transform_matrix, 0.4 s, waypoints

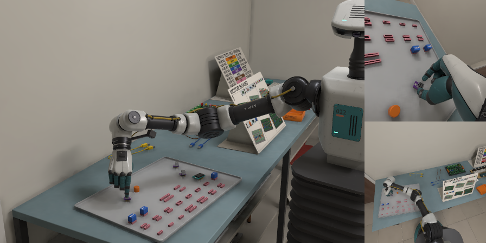R 462 -579 40, 0 0 -100, 75 66 0, 9, tips 15 30 124, 15 64 126, 7 43 74, -10 40 66, -21 39 59. Base. Camera 1399 370 722, -75 -58 -31, -61 79 0
matrix: -0.662 0.750 0.003 0.462 0.750 0.662 0.001 -0.579 -0.001 0.003 -1.000 0.040; gripper: 0.009; thumb: 0.015 0.030 0.124; index: 0.015 0.064 0.126; middle: 0.007 0.043 0.074; ring: -0.010 0.040 0.066; little: -0.021 0.039 0.059
base: 0.000 0.000 0.000

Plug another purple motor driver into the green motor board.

matrix: -0.662 0.750 0.003 0.462 0.750 0.662 0.000 -0.579 -0.002 0.002 -1.000 0.030; middle: 0.006 0.043 0.073; ring: -0.010 0.039 0.064
